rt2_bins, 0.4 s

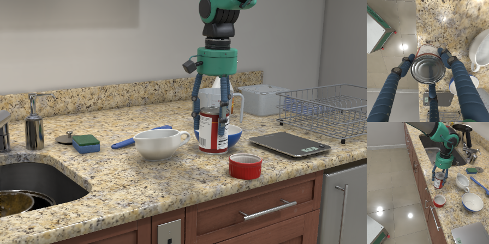R 693 591 1057, 0 1 -100, 0 100 1, 73. Camera -585 466 1391, 96 15 -25, 16 -99 2

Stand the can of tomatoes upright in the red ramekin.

0 164 77 125 128 128 128 128
